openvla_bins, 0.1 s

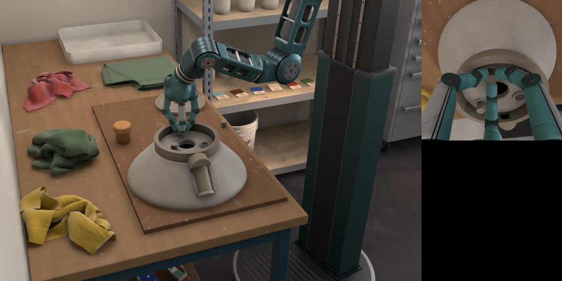R -83 -37 1515, -1 88 48, 91 21 -35, 14, tips 0 -15 152, 13 7 152, -14 8 152. Base. Camera 1673, 0 -87 -50

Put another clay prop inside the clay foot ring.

128 128 128 128 128 128 28 128 127 128 129 128 128 127 128 128 128 128 128
